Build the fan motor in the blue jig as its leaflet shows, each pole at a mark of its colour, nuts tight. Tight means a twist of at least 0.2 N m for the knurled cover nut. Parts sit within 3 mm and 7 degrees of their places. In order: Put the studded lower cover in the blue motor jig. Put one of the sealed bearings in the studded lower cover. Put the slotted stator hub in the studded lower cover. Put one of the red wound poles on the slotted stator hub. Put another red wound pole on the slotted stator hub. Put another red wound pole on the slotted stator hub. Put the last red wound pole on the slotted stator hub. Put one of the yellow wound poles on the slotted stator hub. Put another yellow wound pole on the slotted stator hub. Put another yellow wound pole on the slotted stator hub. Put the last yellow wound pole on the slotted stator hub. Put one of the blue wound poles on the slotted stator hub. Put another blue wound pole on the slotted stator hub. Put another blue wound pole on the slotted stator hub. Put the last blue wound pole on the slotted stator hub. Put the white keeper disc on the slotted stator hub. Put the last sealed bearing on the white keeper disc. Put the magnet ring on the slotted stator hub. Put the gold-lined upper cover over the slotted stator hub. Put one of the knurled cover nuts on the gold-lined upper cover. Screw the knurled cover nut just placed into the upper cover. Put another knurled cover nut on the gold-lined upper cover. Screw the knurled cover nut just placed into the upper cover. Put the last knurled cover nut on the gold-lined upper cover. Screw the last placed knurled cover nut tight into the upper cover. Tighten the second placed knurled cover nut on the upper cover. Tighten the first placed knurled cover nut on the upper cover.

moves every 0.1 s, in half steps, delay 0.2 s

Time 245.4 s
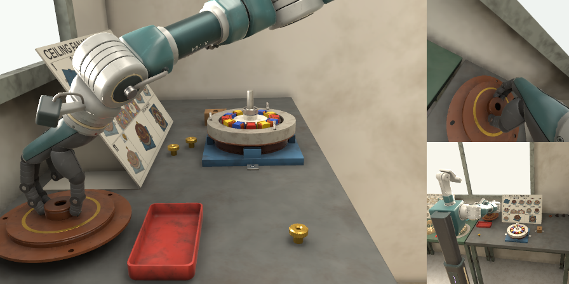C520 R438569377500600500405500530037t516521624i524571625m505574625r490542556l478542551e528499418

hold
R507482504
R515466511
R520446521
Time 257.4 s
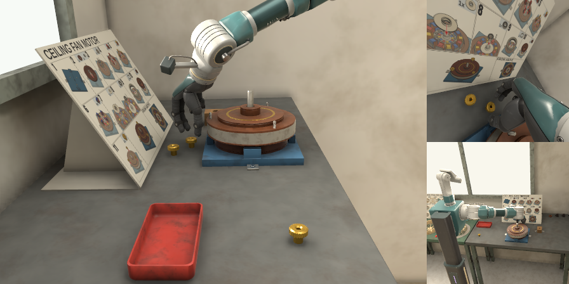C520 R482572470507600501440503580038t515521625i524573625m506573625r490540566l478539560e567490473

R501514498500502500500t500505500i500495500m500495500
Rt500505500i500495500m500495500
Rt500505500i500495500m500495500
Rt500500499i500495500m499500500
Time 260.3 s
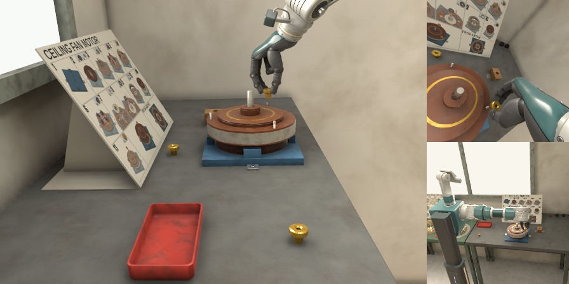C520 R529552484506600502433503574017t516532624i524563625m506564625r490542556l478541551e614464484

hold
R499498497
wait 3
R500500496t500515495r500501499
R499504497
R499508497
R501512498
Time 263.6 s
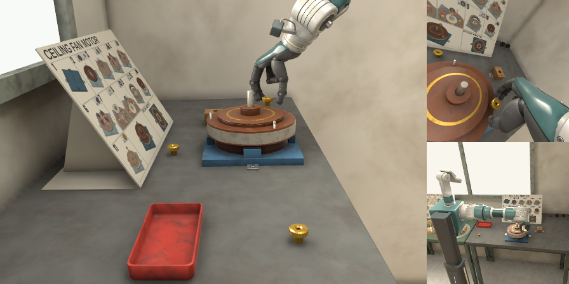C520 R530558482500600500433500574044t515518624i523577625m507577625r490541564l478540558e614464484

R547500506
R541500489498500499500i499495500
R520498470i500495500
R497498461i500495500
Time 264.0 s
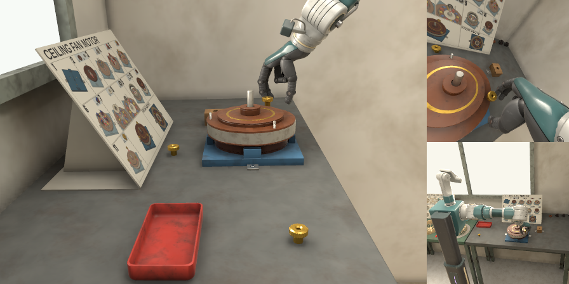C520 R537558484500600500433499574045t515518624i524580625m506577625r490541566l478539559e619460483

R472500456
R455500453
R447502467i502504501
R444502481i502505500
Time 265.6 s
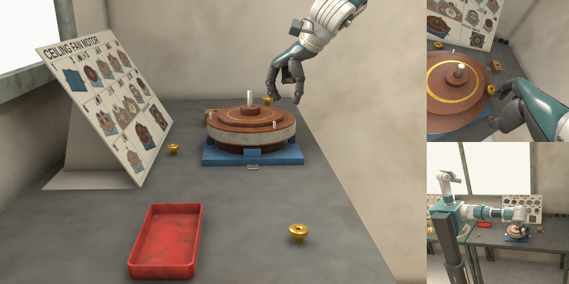C520 R539558481500600500433500574044t515518624i522575625m506577625r490541566l478539559e620461483

R447502467i502505501
R444502481i501505501
R455506506m503510503
R479506529i500502501m502512504
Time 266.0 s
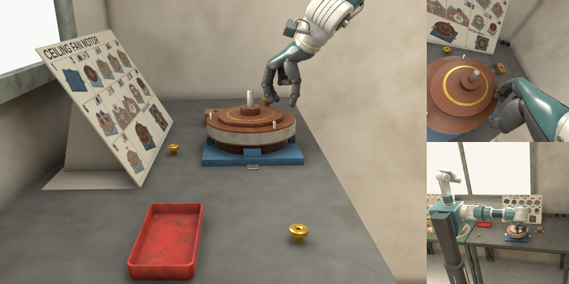C520 R533557474499600500433499575038t515518624i524574625m505567622r490541566l478539559e612466484

R507502541m502510502
R528498535m501505501
R540496530
R543498525m499498500
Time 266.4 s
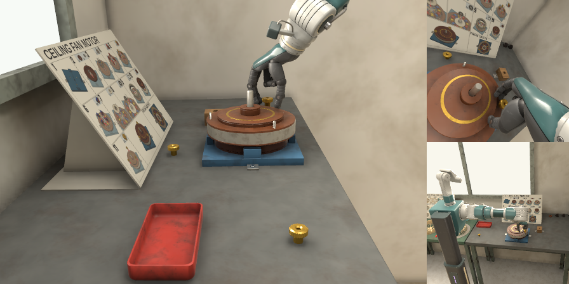C520 R529558480500600500433500574046t515518624i524576626m508581626r490541566l478539559e614464484

R542500511i499496499m499496499
R536500489i499493499m499495499
R517498471
R498498460i500496499
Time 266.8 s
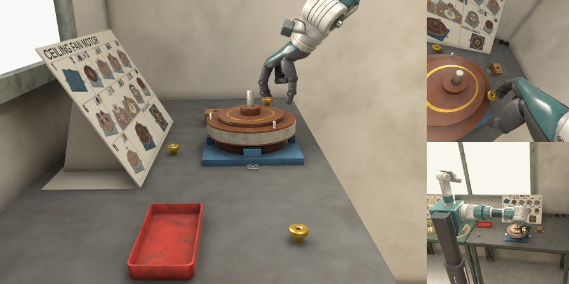C520 R537558484500600500433500574046t515518624i524578626m507579626r490541566l478539559e620460483

R473500455
R455500453
R447502467i502504501
R444502481i502505501m501504501
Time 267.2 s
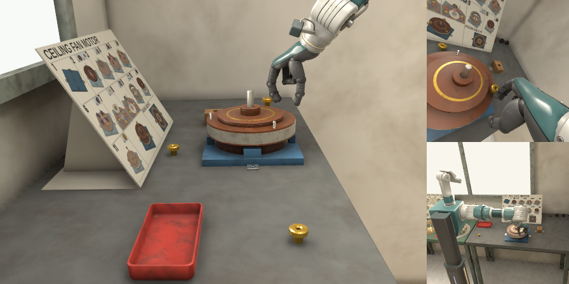C520 R537558477500600500433500574040t515518624i522570624m506575625r490541566l478539559e616463484

R457506507i501503501m502510503
R479506529m501512503
R508502539i499501500m501510502
R528498535
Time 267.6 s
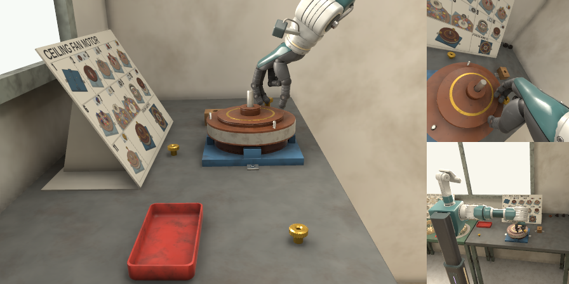C520 R528558475500600500432500574042t515518624i524576625m506574625r490541566l478539559e611466484

R540498530
R542498527m500498500
R542500511m499495499
R538500490i499494500e524492495
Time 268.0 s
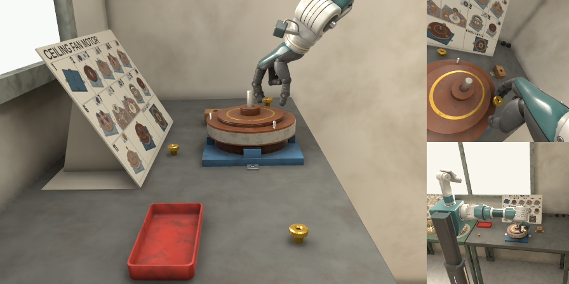C520 R532558482500600500432500574048t515518624i524580625m507582626r490541566l478539559e615463484

R519498472i500495500
R497498461i500496500
R475500456m500499500
R456500452
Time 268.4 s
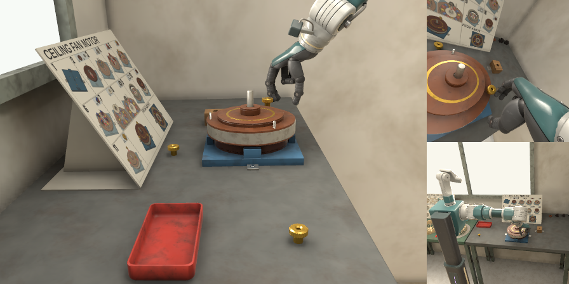C520 R539558481500600500433500574044t515518624i523576625m506577625r490541566l478539559e620461483

R446502466i502504501
R442502480i502505501
R446506506i501503500m502510503
R461506528i500502500m502512503
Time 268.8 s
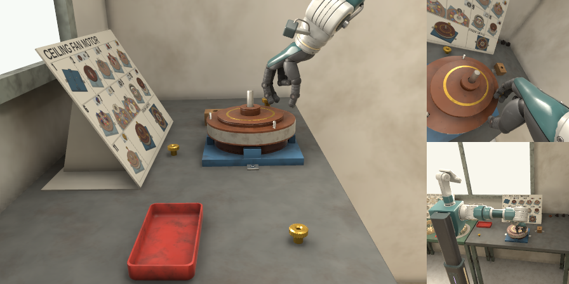C520 R532557474499600500433499574038t515518624i523574625m505567623r490541566l478539559e612466484

R495502545m501505501
R524498546m500501500
R528498532m499498500
hold
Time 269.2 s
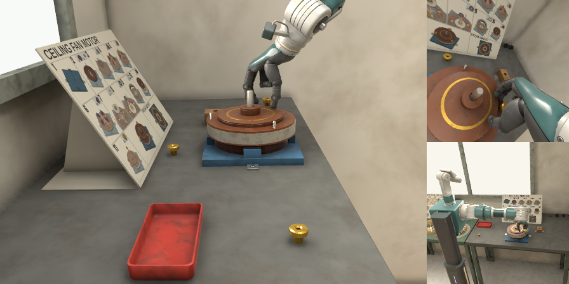C520 R526559480500600500432500574045t515518624i524576625m507579626r490541566l478539559e612465484

hold
R499498497
R502498497
R507498492
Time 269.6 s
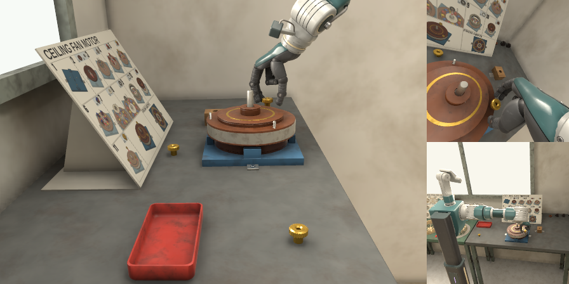C520 R529559483500600500433500574044t515518624i524576626m506577626r490541566l478539559e613465484

R514498487
R528498500
R540498511
R547500506
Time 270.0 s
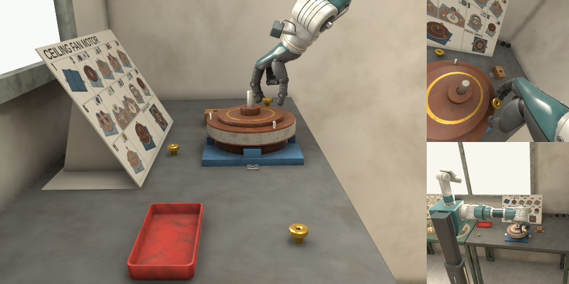C520 R531558482500600500433500574044t515518624i524577626m506577626r490541566l478539559e615463484

R541500489i499496499
R520498470i500495499
R495498460
R473500455500500500500i500497500
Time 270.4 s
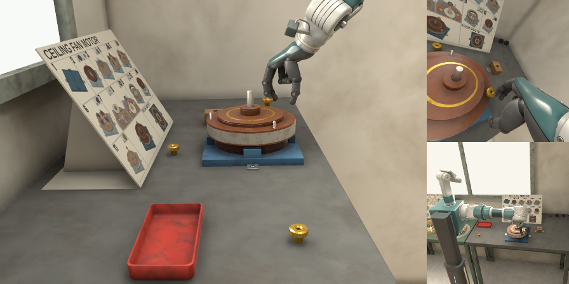C520 R539558483500600500433500574044t515518624i523577625m506577626r490541566l478539559e620460483

R455500453
R447502467i502505501
R444502481i502505501
R457506507m503510502
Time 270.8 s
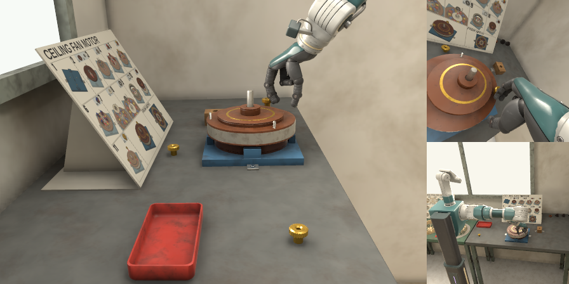C520 R536558476500600501434500575039t515518624i522571624m504573625r490541566l478539559e616463484

R479506529i500502500m502512502
R508502539m501508501
R528498535
R540498530m500499500
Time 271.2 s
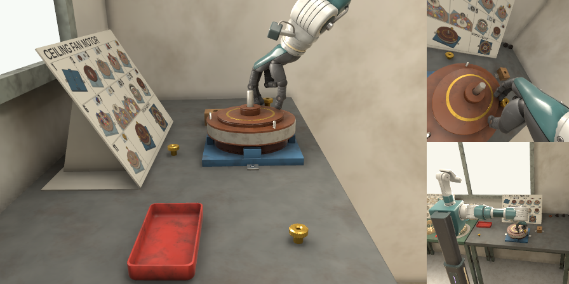C520 R527559477500600500433500574044t515518624i524576625m507578625r490541566l478539559e611466484

R543498525m499496500e540482495
R542500511i499497500m499496500
R535500495i499493500
R510498503i499494500
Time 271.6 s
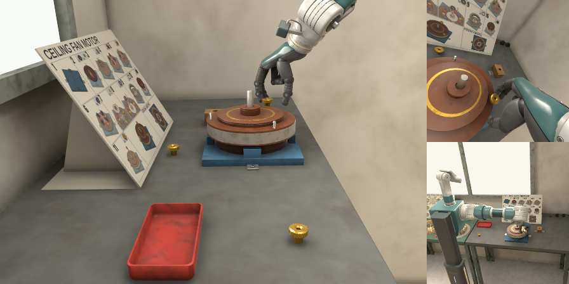C520 R535559484500600500433500574047t515518624i524581625m507578626r490541566l478539559e619462483

R480498519
R455500506i500499500
R445500482i500501500
R464500479i500502500
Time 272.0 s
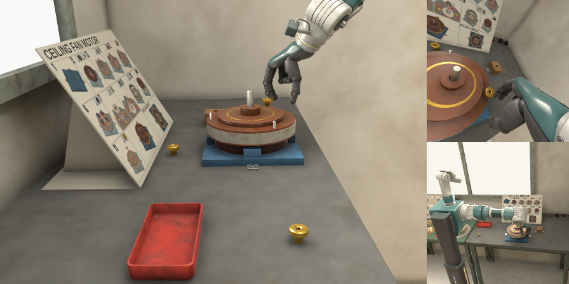C520 R535558486500600500433500574043t515517624i523574625m506577626r490541566l478539559e617463484

R487498490i500502500
hold
hold
hold
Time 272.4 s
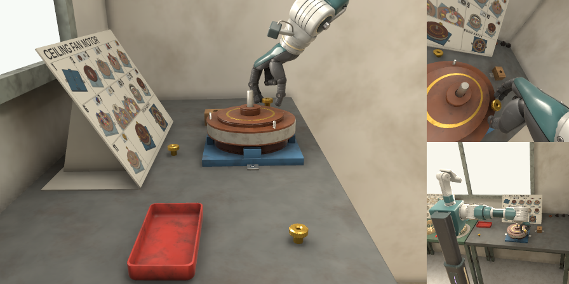C520 R529559483500600500433500574044t515518624i523576625m506577626r490541566l478539559e613465484

hold
R488498481
R477500464
R490500453
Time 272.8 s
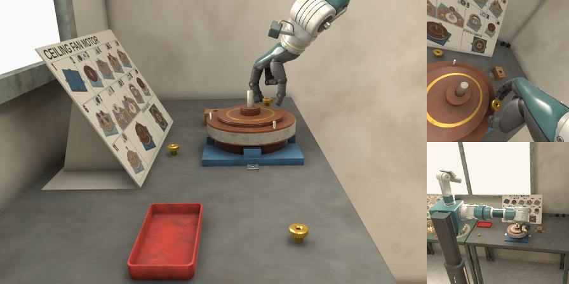C520 R529559483500600500433500574044t515518624i523576625m506577626r490541566l478539559e613465484

R512500459
R514500483i501499500
R509500512
R515500530m500496499
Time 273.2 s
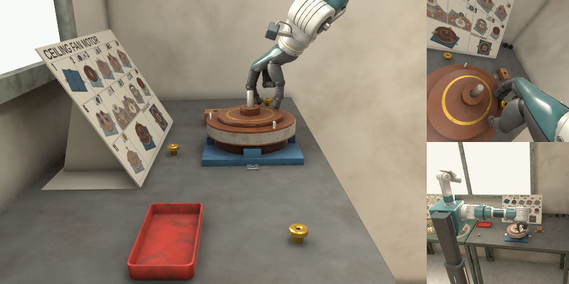C520 R527559476500600500433500574045t515518624i523577625m506578626r490541566l478539559e610467484

R530500536
R542500536m499496499
R548498530m499494499
R547498511i499498500m500495499
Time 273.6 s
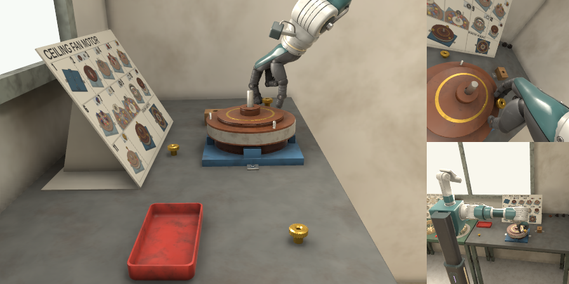C520 R530559481500600500432500574045t515518624i524576625m507580626r490541566l478539559e615464484

R539500497i498494499m501500500
R511498504i499495499m500502500
R481498521
R456500509i500500501
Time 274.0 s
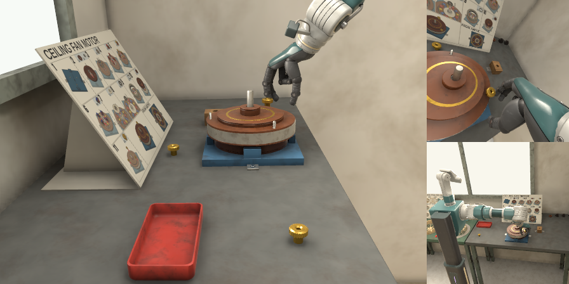C520 R539559484500600500433500574043t515518624i524576625m507574625r490541566l478539559e620460483

R445500482
R462498478i500501500
R487498490502500501500
hold
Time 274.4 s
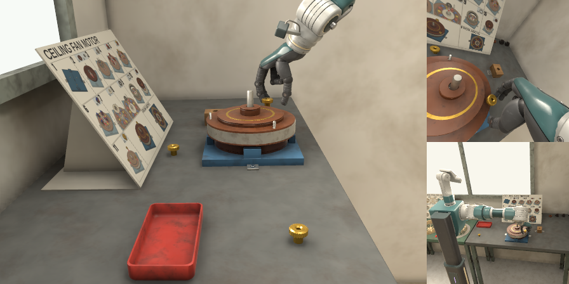C520 R530559484500600499433500574043t515518624i523576626m506576625r490541566l478539559e613464484

hold
hold
hold
R497498501t500505500i500496500m500495500
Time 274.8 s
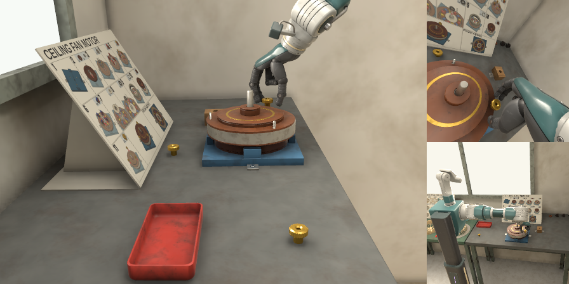C520 R529559484500600500433500574044t515518624i523576625m506576625r490541566l478539559e613464484

R495498504
R496498502i500496500
Rt500504500i500496500m500495500
Ri500496500
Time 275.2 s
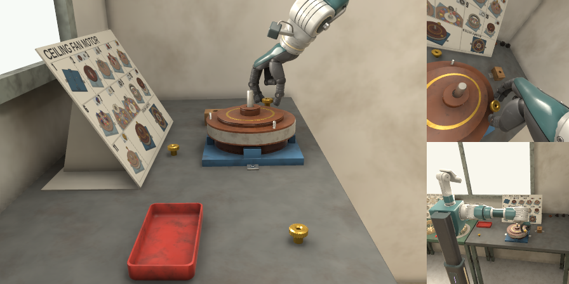C520 R528559485500600500433500574035t515522624i523572625m506572625r490541566l478539559e613465484

Rt500504500i500496500m500496500
R501498498t500504500i500496500m500495500
Rt500504500i500496500
Rt500504500i500496500m500495500
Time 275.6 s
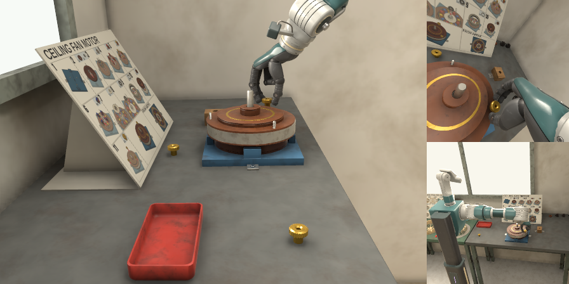C520 R528559484500600500433500574026t515526624i523567625m506567625r490541566l478539559e613465484

R501498498500502500500t500499500i500496500m500495500
R501498498500516500500i500496500m500495500
R501500498500532500500i500496500m500501500
R502500497501554498500t500505499i500499500m500498499
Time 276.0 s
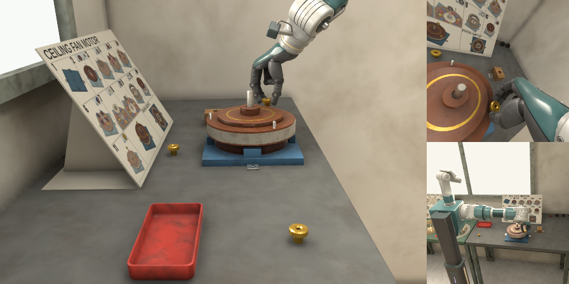C520 R528559485500600500434500575022t515526625i524563625m506562626r490541566l478539559e613465484

R502500497501572498500t501515496i499495498m500494497r500500498l501500499
R502500497501582498500t502523493i498491496m500489495r500500497l501500497
R501498498500480500500t503524492i498489496m499489495
Ri498489496r500500497
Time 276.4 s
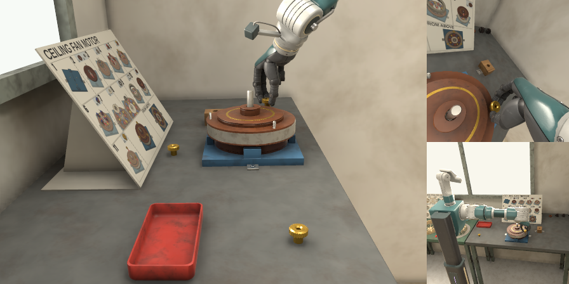C520 R528559484500600500478500598017t514529624i524562625m506561625r490541564l479539558e603471485

Rt505523492r500500497l500500498
Ri498488496l500500498
Rm500491497r500500497l500501498
R499498497502504501500t502520493m501492497l501501498
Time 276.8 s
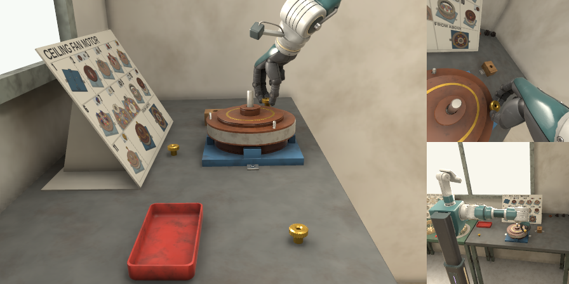C520 R529559485500600500456500590016t516530624i523562625m505559624r490541561l479540555e608468485

R501498498502518501500t502523492i498487496m500491496r500501497l500501498
R501498498500536500500m500491496l500501498
R500498500500558500500t502521493i499489496m500492496l500501498
R500498500500572500500t502522492m500491496r499501498
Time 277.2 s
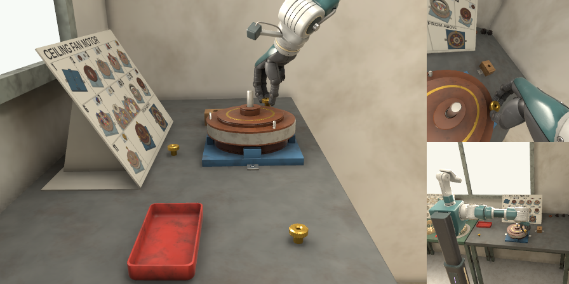C520 R529559484500600500468500595016t515529624i523562625m505559624r490541558l479541553e605470485

R500498500500568500500t503524492i498488496l500501499
R500498500500560500500i498489496
R500498500500556500500r500501499
R500498500502556501500
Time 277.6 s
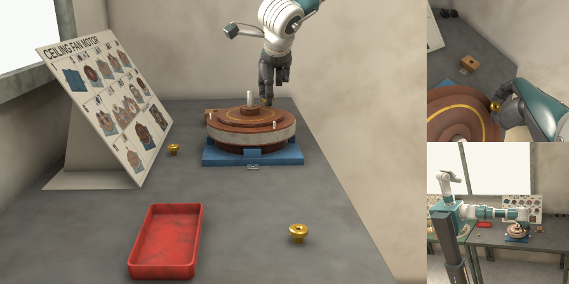C520 R529559484500600500515500599016t513529624i524561625m506559624r490542556l478542551e596475484

R500498500502556501500t507524492
R500498500500556500500
R500498500500556500500e466510492
R500498500500552500500
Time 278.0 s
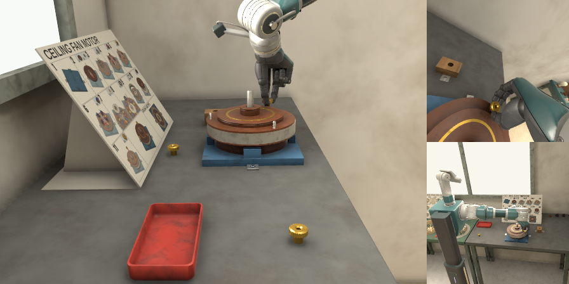C520 R529559484500600500552500585016t512529624i524561625m506560625r490543556l478542551e589479482

R499498502500538500500t508524491m500490495
R499498502502522501500
R499498502502510501500
hold
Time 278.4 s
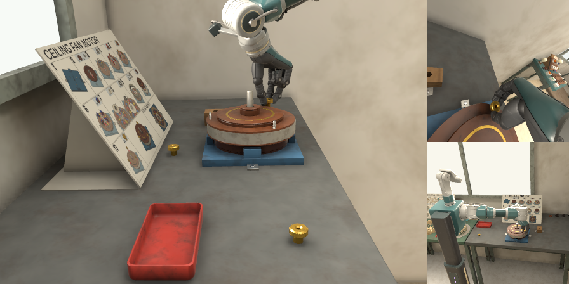C520 R529559484500600500573500568016t513529624i524561625m506560625r490543556l478542551e585481481

hold
R500498500500514500500
R499498497502532501500
R499498497502546501500
